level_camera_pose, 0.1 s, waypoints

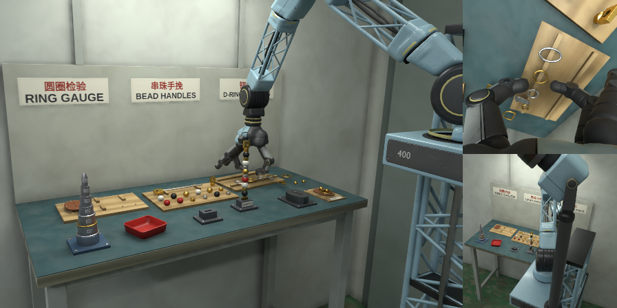R 82 388 1408, 0 100 -1, -86 0 51, 38, tips 0 -32 158, 30 124 157, 0 29 160, -30 125 157. Base. Camera 1257, 1 22 98, 100 -3 0
R520597602500600499414500551038t500500500i500500500m500500500r500500500 B500500500

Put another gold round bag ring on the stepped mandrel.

R520601602500600499414500551038r500501500
